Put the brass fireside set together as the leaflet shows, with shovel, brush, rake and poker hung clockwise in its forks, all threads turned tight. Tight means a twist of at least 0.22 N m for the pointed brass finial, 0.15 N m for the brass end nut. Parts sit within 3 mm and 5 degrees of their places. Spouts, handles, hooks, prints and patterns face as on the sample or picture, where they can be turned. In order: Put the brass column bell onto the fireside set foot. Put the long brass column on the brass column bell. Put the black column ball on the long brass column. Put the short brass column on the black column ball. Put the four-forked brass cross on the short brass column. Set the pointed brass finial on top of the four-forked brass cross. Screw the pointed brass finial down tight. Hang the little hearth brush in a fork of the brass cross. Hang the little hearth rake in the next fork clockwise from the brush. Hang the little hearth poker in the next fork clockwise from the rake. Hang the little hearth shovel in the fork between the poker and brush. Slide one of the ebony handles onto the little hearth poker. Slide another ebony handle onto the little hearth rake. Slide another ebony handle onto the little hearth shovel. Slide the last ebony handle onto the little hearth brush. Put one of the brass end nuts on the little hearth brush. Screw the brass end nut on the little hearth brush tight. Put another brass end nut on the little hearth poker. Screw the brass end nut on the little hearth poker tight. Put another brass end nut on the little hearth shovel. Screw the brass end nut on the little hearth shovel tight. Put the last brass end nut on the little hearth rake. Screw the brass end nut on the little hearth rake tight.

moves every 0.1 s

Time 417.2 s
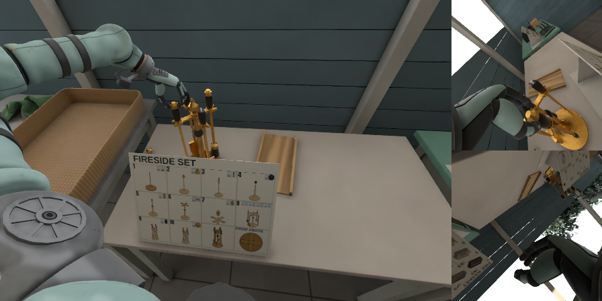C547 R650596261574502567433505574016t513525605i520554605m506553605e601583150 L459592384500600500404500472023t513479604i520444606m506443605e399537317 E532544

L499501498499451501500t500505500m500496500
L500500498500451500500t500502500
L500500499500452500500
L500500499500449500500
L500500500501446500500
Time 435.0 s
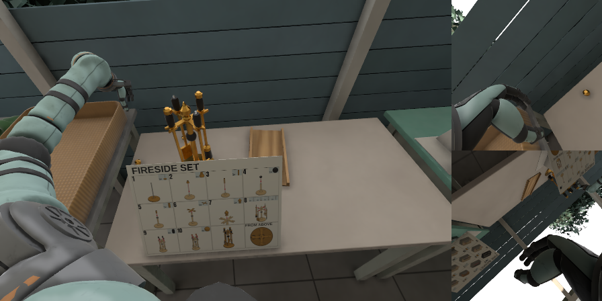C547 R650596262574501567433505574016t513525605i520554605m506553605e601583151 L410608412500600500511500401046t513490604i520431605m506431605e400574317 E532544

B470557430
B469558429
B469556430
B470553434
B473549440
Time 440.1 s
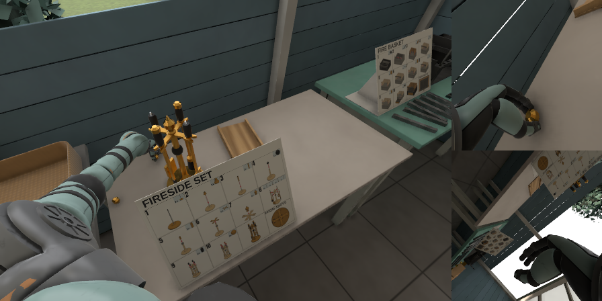C547 R650596261574501567433505574016t513525605i520554605m506553605e601583150 L418672404500600500512500401021t513478604i520445605m505444605e417601313 E532544

hold
Li499503499
Lt500490497i499504499m499506498
hold
hold
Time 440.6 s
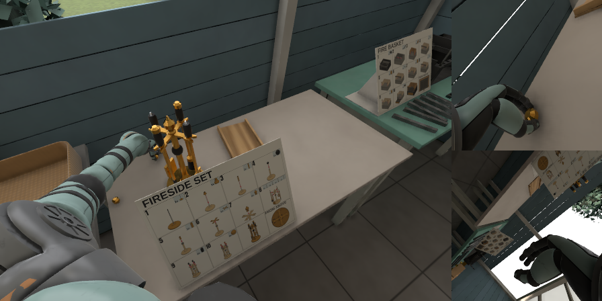C547 R650596261574501567433505574016t513525605i520554605m506553605e601583150 L418672404500600500512500401018t513475604i520445605m505445605e417601313 E532544

L499487499500501499500
L498473499500502498500
L494462498499504497500i499505499
L489455496498505496500t501488497m500507498
L486452493498506496500t501487496i499506498m500508497
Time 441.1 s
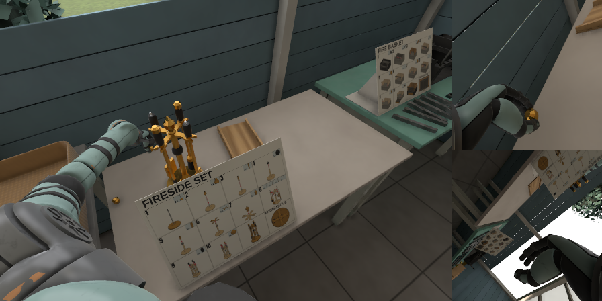C547 R650596261574501567433505574016t513525605i520554605m506553605e601583150 L415656403504600498507498400018t513475604i519445605m505445605e407595310 E532544

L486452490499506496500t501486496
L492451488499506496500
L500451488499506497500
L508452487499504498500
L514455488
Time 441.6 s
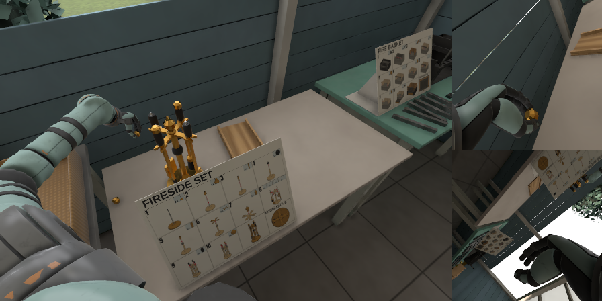C547 R650596262574501567433505574016t513525605i520554605m506553605e601583150 L413630397509600496497497400017t513475604i519445604m505445605e393582304 E532544

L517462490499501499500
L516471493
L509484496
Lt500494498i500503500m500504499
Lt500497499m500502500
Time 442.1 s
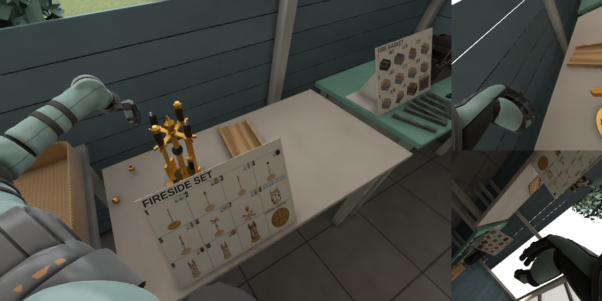C547 R650596262574501567433505574016t513525605i520554605m506553605e601583150 L419617394509599496496496400000t514462600i519451603m505453602e389575303 E532544

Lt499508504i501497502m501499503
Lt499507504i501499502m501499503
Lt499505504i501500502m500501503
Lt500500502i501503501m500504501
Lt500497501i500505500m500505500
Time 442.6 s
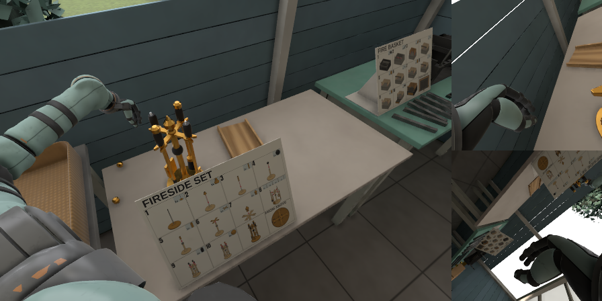C547 R650596262574501567433505574016t513525605i520554605m506553605e601583150 L419617394509599495496496400003t513468605i520451606m505454606e389575303 E532544

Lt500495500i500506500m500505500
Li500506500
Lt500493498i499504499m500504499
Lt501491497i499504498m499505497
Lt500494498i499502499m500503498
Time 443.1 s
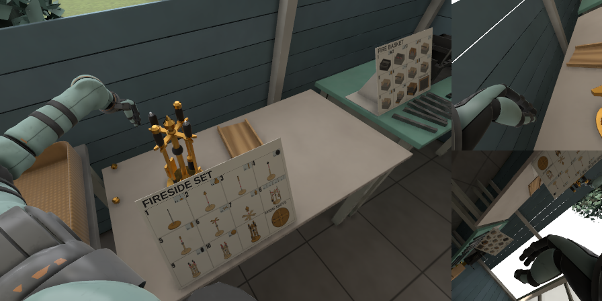C547 R650596261574501567433505574016t513525605i520554605m506553605e601583150 L419617394509599495496496400000t513464605i520457606m506458606e389575303 E532544

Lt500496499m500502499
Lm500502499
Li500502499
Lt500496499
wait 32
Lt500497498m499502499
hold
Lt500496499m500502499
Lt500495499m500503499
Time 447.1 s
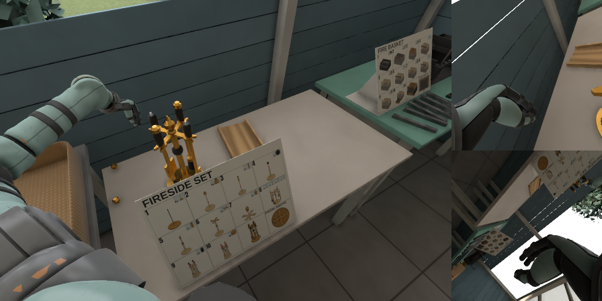C547 R650596261574501567433505574016t513525605i520554605m506553605e601583150 L419617394509599495496496400000t513464605i520457605m505458606e389575303 E532544

B500500508
Lt500496499m500502499 B500500524
B501500541
B501501552
B500501555
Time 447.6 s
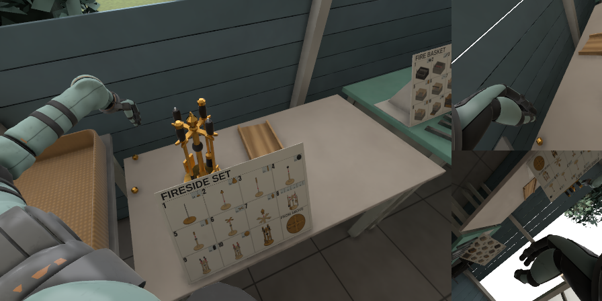C547 R650596262574501567433505574016t513525605i520554605m506553605e600583148 L419617394509599495496496400000t513463605i520457605m505458606e391575306 E532544

B500501548
B500500533
B500500514
hold
hold
